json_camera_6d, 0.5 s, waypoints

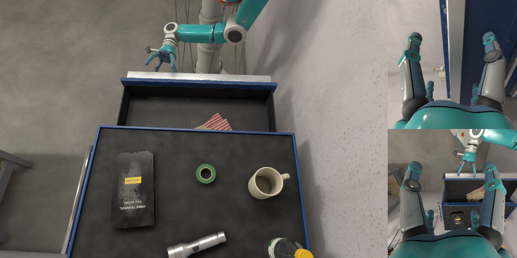R -225 -446 659, 2 40 92, 67 67 -31, 126, tips 0 -73 123, 72 0 123, 0 72 123, -72 0 123. L -132 -235 954, -18 91 -37, -67 16 72, 126, tips 0 73 123, 72 0 123, 0 -73 123, -80 0 120. Camera 880, -2 -40 -92
{"right": {"position": [-0.225, -0.446, 0.659], "rotation": [0.742, -0.620, 0.256, 0.670, 0.675, -0.308], "gripper": 0.126, "thumb": [0.000, -0.073, 0.123], "index": [0.072, 0.000, 0.123], "middle": [0.000, 0.072, 0.123], "ring": [-0.072, 0.000, 0.123]}, "left": {"position": [-0.132, -0.235, 0.954], "rotation": [-0.720, -0.379, -0.581, -0.670, 0.162, 0.724], "gripper": 0.126, "thumb": [0.000, 0.073, 0.123], "index": [0.072, 0.000, 0.123], "middle": [0.000, -0.073, 0.123], "ring": [-0.080, 0.000, 0.120]}}

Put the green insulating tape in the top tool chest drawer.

{"right": {"position": [-0.225, -0.446, 0.658], "rotation": [0.742, -0.619, 0.257, 0.671, 0.675, -0.308], "gripper": 0.126, "thumb": [0.000, -0.073, 0.123], "index": [0.072, 0.000, 0.123], "middle": [0.000, 0.072, 0.123], "ring": [-0.072, 0.000, 0.123]}, "left": {"position": [-0.116, -0.278, 0.864], "rotation": [-0.755, -0.184, -0.630, -0.636, -0.030, 0.771], "gripper": 0.126, "thumb": [0.000, 0.073, 0.123], "index": [0.072, 0.000, 0.123], "middle": [0.000, -0.072, 0.123], "ring": [-0.073, 0.000, 0.123]}}
